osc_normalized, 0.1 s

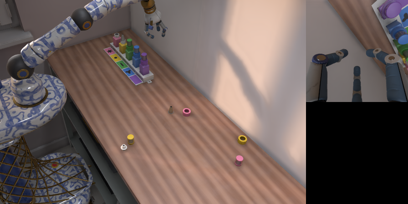R 763 -9 231, 31 0 -95, -36 92 -12, 49, tips 0 -32 147, 28 16 146, -28 16 147. Base. Camera -39 -1237 1110, 39 62 -69, 85 -53 1

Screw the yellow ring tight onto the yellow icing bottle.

[0.026, -0.052, -0.014, -0.035, -0.019, 0.086, 0.31, 0.000, 0.000, 0.000, 0.000, 0.000, 0.000, 0.000, 0.000, 0.000, 0.000, 0.000, 0.000]
